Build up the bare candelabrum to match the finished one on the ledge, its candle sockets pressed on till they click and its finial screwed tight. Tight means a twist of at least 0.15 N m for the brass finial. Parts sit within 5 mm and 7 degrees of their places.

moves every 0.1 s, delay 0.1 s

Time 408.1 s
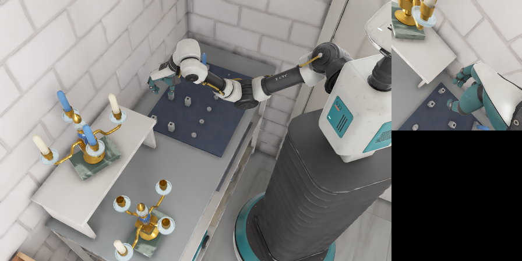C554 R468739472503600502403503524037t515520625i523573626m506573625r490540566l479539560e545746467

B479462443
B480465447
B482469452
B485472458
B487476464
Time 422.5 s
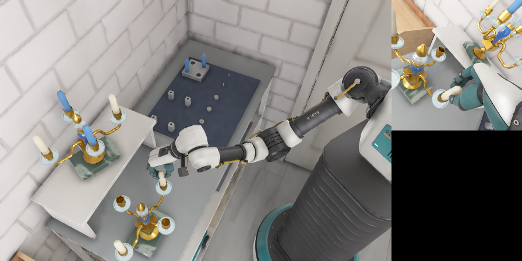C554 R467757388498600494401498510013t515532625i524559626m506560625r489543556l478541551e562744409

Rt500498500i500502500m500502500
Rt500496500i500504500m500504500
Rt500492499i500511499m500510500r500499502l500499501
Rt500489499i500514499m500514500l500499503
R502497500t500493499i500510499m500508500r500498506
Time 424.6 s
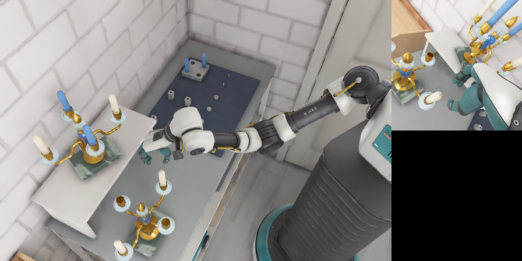C554 R464747396499600496400499507037t515520625i524573625m506573625r490541566l478539560e556738414

R498524515501499500500
R499515510
R501506504
R502501501
hold
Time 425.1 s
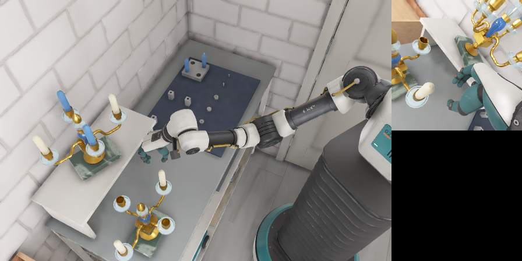C554 R461759404500600497400500506037t515520625i524573625m506573625r490541566l478539560e558742420

hold
B500498497
B501493489
B503485475
B505476461
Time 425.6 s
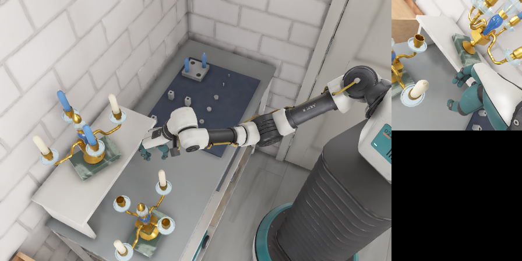C554 R461759409499600498400500508037t515520625i524573625m506573625r490541566l478539560e558742423

B505468449
B505462440
B506457431
B507455427
B506454425
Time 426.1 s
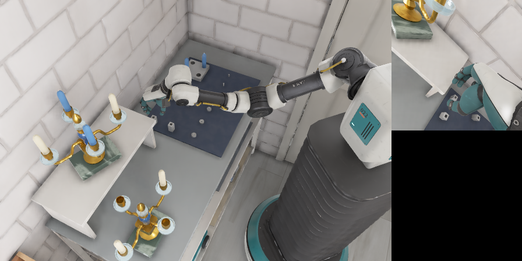C554 R457759465499600498404500529037t515520625i524573625m506573625r490541566l478539560e555742454

B506455427
B506458431
B505461437
B505467446
B504474458
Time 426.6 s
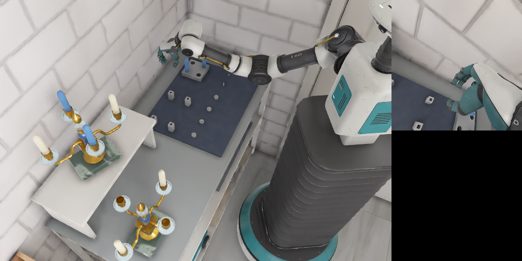C554 R470759529499600498415500552037t515520625i524573625m506573625r490541566l478539560e562742495

B503483471
B502492486
hold
hold
hold
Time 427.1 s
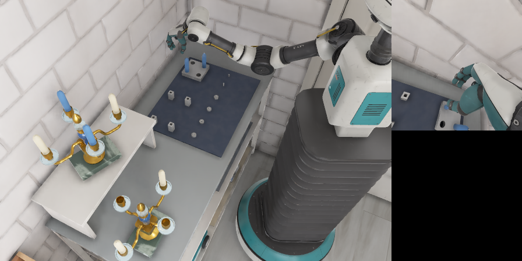C554 R476759546498600498419500558037t515520625i524573625m506573625r490541566l478539560e566742508

hold
hold
hold
hold
hold
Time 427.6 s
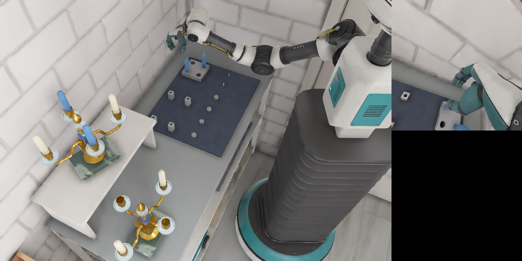C554 R476759546498600498419500558037t515520625i524573625m506573625r490541566l478539560e566742508

hold
hold
R504504505500497500500
R507511513500494499500
R512517520501491499500
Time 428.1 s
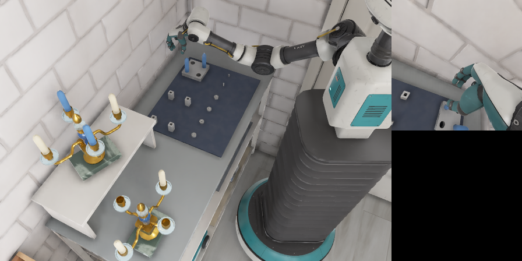C554 R476761547499600498417500556037t515520625i524573625m506573625r490541566l478539560e567742509

R515521524501489499500
R516524526501488500500
R516525526501488500500
R515524521501490500500
R511521514501494501500
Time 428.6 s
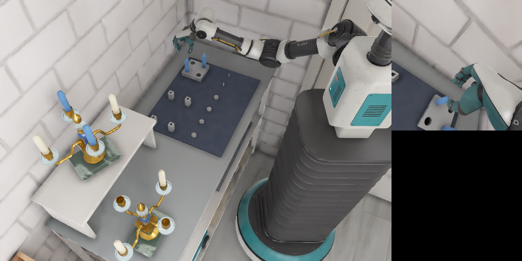C554 R484773561501600500408501538037t515520625i524573625m506573625r490541566l478539560e576744520

R506516506500497501500
R503510501
R501504499
hold
hold
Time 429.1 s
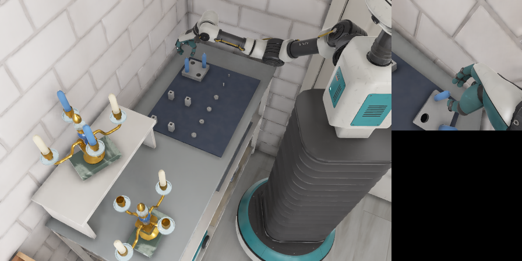C554 R485780564500600500406500534037t515520625i524573625m506573625r490541566l478539560e580745523

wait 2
R501503499
R501509499
R501517499
R501522499501500500500
R501523499
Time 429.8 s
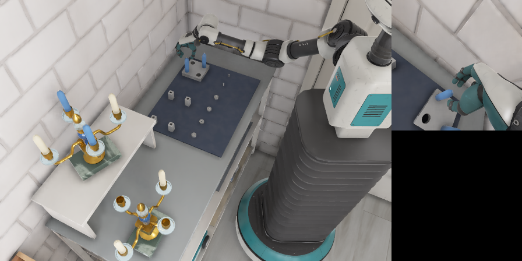C554 R485786564500600500406500534037t515520625i524573625m506573625r490541566l478539560e580746522

R501520499
R501512499
R502506499
hold
hold
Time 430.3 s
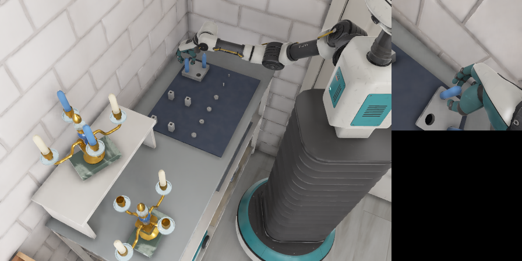C554 R485794564500600500406500534037t515520625i524573625m506573625r490541566l478539560e580747520

hold
Rt500505500i500495500m500495500
hold
Rt500505500i500495500
Rt500505500i500495500m500495500
Rt500504500i500495500
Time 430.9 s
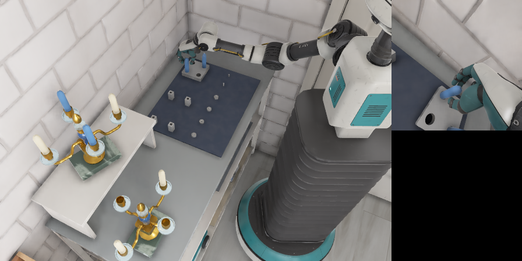C554 R485794564500600500406500534027t515526625i524568625m506568625r490541566l478539560e580747520

Rt500505500i500495500m500495500
Rt500505500i500495500m500495500
Ri500495500m500495500
Rt499500500i499499500m500495500
Rt500502500i499498500m500499500
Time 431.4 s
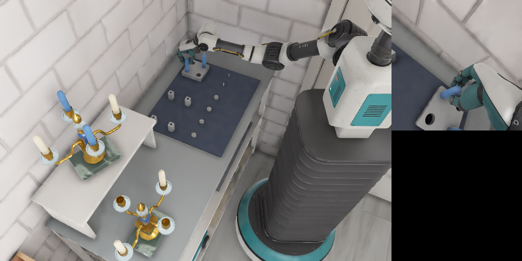C554 R485794564500600500406500534016t515530625i525561626m506561625r490541566l478539560e580747520

Rt501507498i499497499m500499499l501500499
Rt501513496i499495498m500498498r500500497l501500497
R501496499t501510497
R501491499r500500497
R501481498i499494498m500496499r500500497l501500498
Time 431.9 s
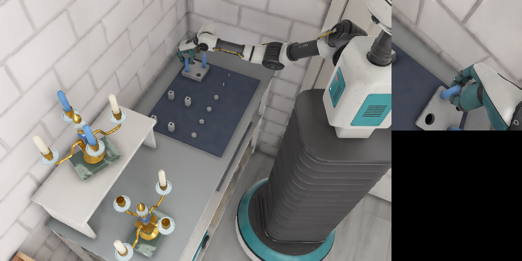C554 R485794564500600500406500534014t515532624i524562626m506561625r490541563l479540557e580747520

R501471498l501500498
R501460497
R500452493r500501497l500500498
R499448487500499499500
R498447481
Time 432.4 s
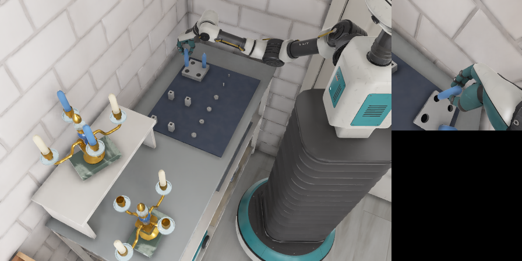C554 R485776562500600501406500534014t515532624i524562625m507560625r490541559l479540554e580745523

R497450475500499499500t501510497m499496498r500501498l500501498
R496453470500500498500t501511497i499493498r500501498
R496455466m499495498
R495458463r500501498l500501499
R495460461m500496498
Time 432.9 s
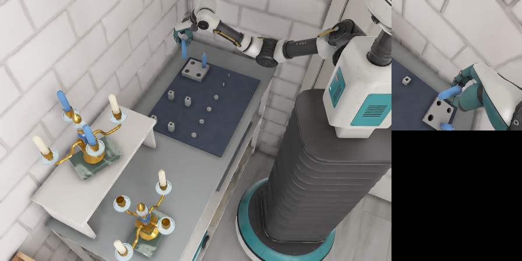C554 R483752548502600501406501534013t515532624i524561625m506560625r490542557l478541552e572742519

R494461460499501500500l500501499
R495464460
R496466460499501499500
R497469464t500510498i499494499m500497499
R498475471499500500500t500508498i499495499m500498499
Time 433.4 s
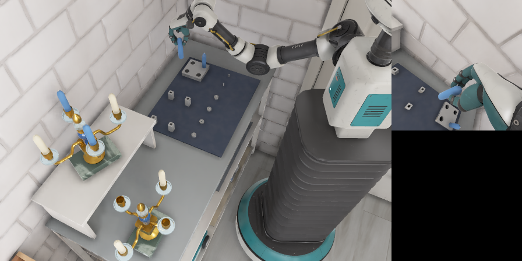C554 R480733528502600500407502535013t515532624i524561625m506560625r490543556l478542551e560737504

R500484481499500500500
R501492491m500497499r500500501
hold
hold
R501498499
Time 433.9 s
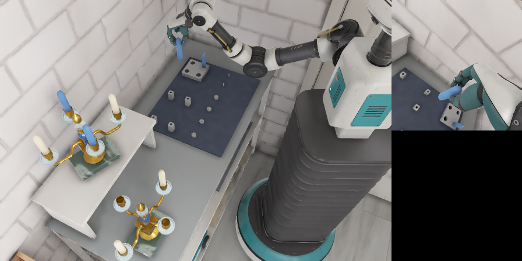C554 R480728521502600499407503535014t514532624i524561626m506561625r490543556l478542551e556734497

B501502503
B502509513
B504518527
B506528541
B508537553
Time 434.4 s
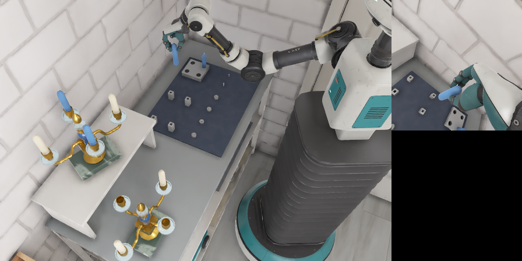C554 R474728509502600498405503530014t514532624i524561626m506561625r490543556l478542551e552734490

B509543562
B509548569
B509551574
B509551575
B509549573
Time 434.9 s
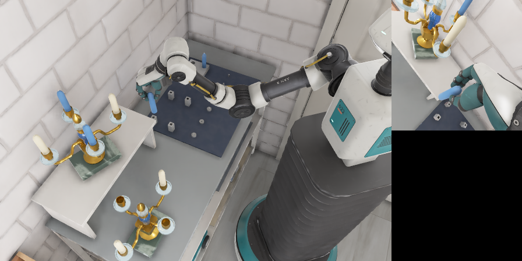C554 R456728442503600499400503506014t514532624i524561626m506561625r490543556l478542551e537734448

B509546567
B508541560
B507534550
B505525536
B503516523
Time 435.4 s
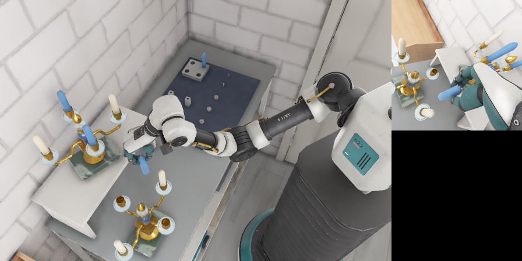C554 R455728382503600500401503483014t514532624i524561626m506561625r490543556l478542551e533734404

hold
hold
hold
hold
hold
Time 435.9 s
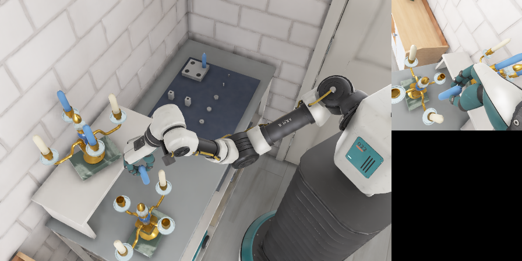C554 R456728378503600500402503481014t514532624i524561626m506561625r490543556l478542551e533734397

hold
hold
hold
hold
R493498498
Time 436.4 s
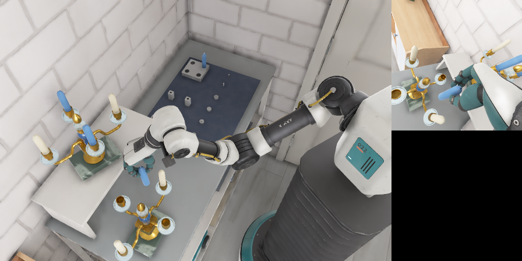C554 R456728376503600500402503481014t514532624i524561626m506561625r490543556l478542551e533734396

R483498494499500500500
R473499490498501500500
R466501489
R463505489498501500500t502510498i499493498m500496499
R464510490498501500500t502511497m500495498r499500499
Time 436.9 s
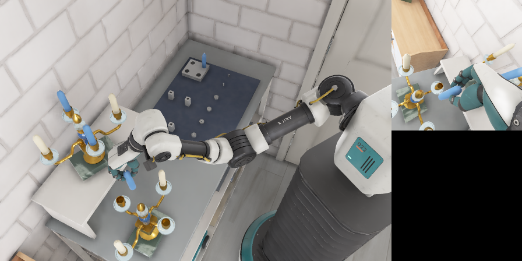C554 R443729372504600498402504482014t514532624i524561626m506561625r490543556l478542551e530726393

R475516493498501501500
R487519496
R496517498
R500511499t501509497m500497499
R502505500t501508498i499494498
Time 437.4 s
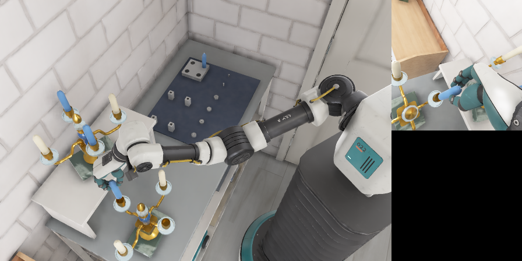C554 R433738370504600496402503482013t515532625i524561626m506560625r489543556l478542551e527719392

R502500500
hold
Ri499495498
hold
R501499499
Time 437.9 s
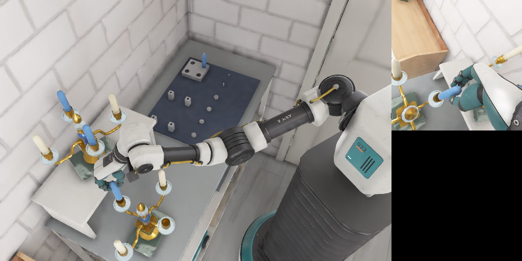C554 R433739370504600496402503482014t515531625i524561625m506560625r489543556l478542551e527720392

R501501499
R501503499
R502504500
R502504500
R502503500
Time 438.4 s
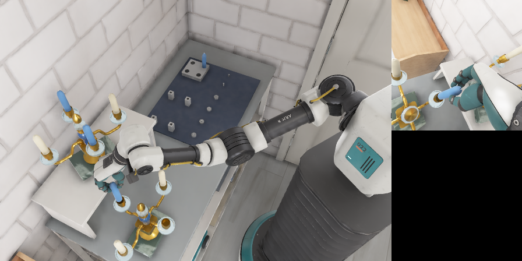C554 R432742370504600496402503482014t515531625i524561625m506560625r489543556l478542551e528720392

R502502500
R502501499
R502501499
R502501499
R502501500
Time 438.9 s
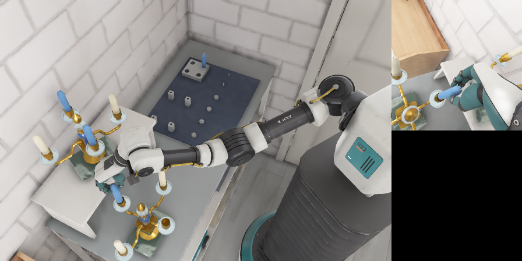C554 R432744369504600496402503483014t515531625i524561625m506560625r489543556l478542551e528721392

R502500500
R502501500
R503502499
R503503499
R503503499
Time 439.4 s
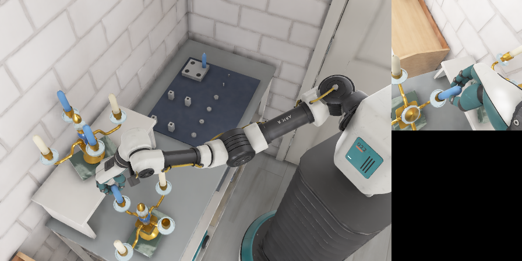C554 R433745369504600496402503482014t515531625i524561625m506560625r489543556l478542551e528722392

R503502499
R503502499
R502502499
R502502500
R502503500
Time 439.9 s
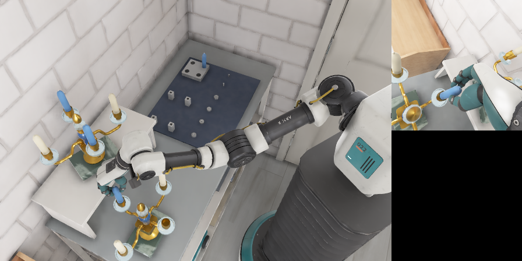C554 R433748369504600496402503482014t515531625i524561625m506560625r489543556l478542551e529724393

R502502500
hold
R502499499
hold
hold
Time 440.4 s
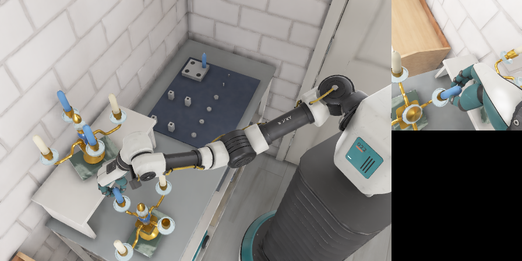C554 R433749369503600496402503482014t515531625i524561625m506560625r489543556l478542551e529725393

Rt501506498i500496499m500498499
Rt500502500i500499500m500499500
Rt500499500i500501500m500501500
Rt500497500i500503500m500503500
Rt500495500i500505500m500506500
Rt500489500i500512500m500512500r500500503l501498504
Rt500492500i500509500r500499504l500499503
Rm500506500r501498507l501498506
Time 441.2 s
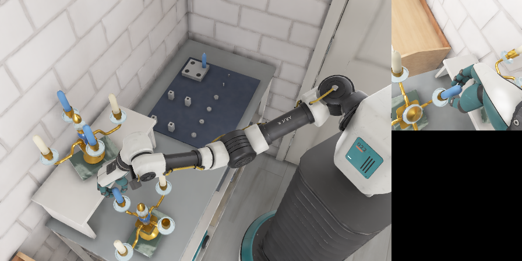C554 R433749369504600496402503482026t515525625i524568626m506567625r489543556l478541551e529725393

Rr500499504
Rr500501504l500500503
Rr500500502l500500502
Rr500500502
R501496500
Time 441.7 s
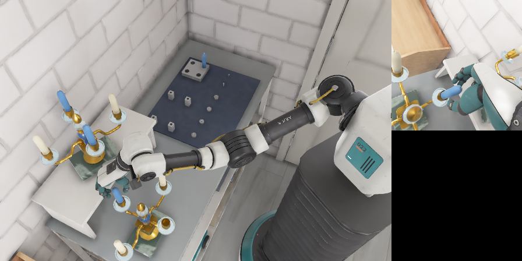C554 R433749369504600496402503482037t515520625i524573626m506573625r490541564l478540558e529725393

R502491500r500499501l501500501
R502484500r500499501
R502474500
R502465500r500500501
R503458502500501499500
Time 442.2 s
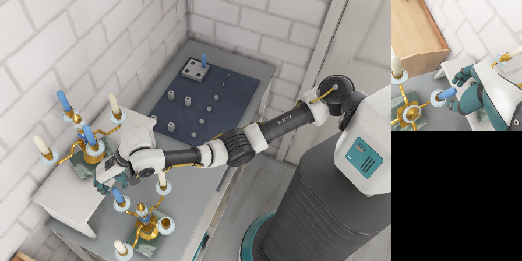C554 R433742369503600496402503483037t515520625i524573626m506573625r490540566l479539559e528722392

R506455506500502499500
R513464517500506499500
R520478527500510498500
R525499532500512497500
R528515533500513497500
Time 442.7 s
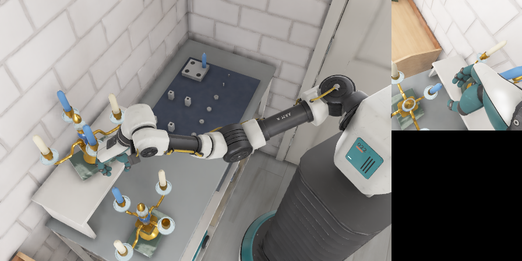C554 R439725378505600495400505493037t515520625i524573626m506573625r490540566l479539559e526718394

R530525531501512498500
R530527528502511498500
R531527524502510498500
R531526522502508499500
R527521517502506500500
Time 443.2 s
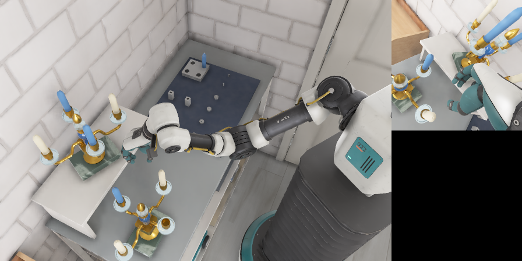C554 R454739393507600496401507514037t515520625i524573626m506573625r490540566l479539559e533737406

R521514512501505499500
R512507506
R505502502
hold
hold
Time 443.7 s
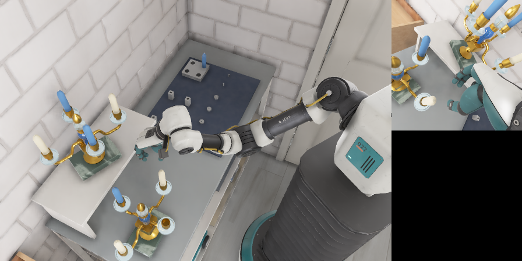C554 R460745398507600496402508519037t515520625i524573626m506573625r490540566l479539559e539746413

hold
B499497496
B496492488
B492486480
B489480472
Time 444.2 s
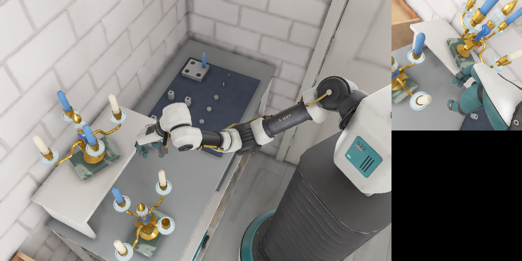C554 R461745403507600497403508521037t515520625i524573626m506573625r490540566l479539559e540745416

B487475465
B484471458
B482467452
B480465448
B478462444
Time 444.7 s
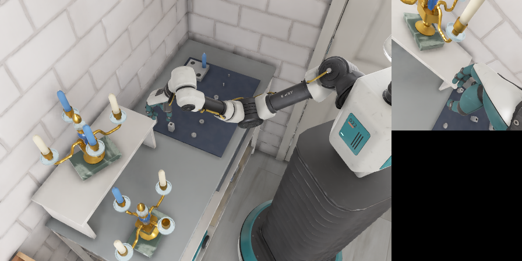C554 R466745445507600495407508536037t515520625i524573626m506573625r490540566l479539559e546746444

B478461442
B478461442
B478462444
B479463447
B481465449
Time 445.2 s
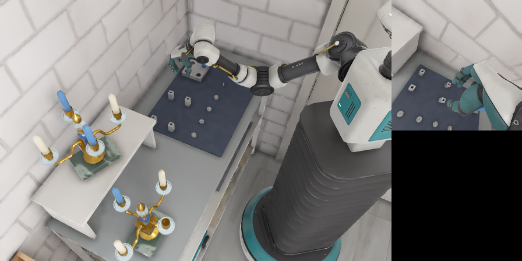C554 R485745502505600494416508554037t515520625i524573626m506573625r490540566l479539559e562746483

R501498497501500500500 B483469454
B485473460
B487477466
B491482475
B494488483
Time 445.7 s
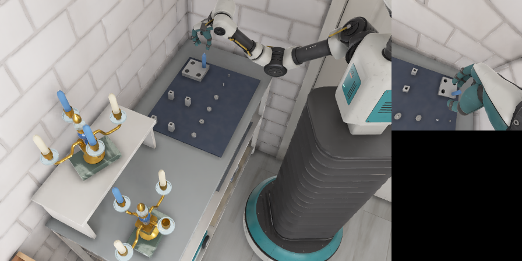C554 R506745539504600493426508567037t515520625i524573626m506573625r490540566l479539559e579746509

B497494491
hold
hold
hold
hold
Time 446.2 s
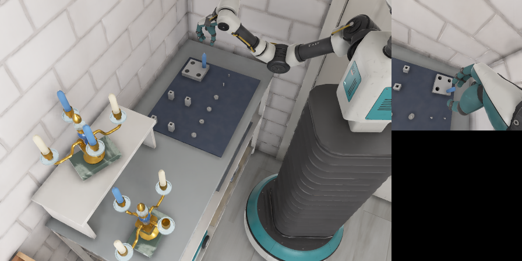C554 R509744543504600494427508568037t515520625i524573626m506573625r490540566l479539559e584746514

hold
R502498501
hold
hold
hold
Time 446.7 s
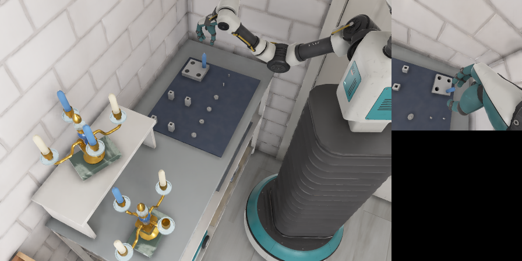C554 R509745544504600494427508568037t515520625i524573626m506573625r490540566l479539559e584746515

hold
R499503503500496500500
R498509507501492499500
R496516512501488498500
R495521515501484499500
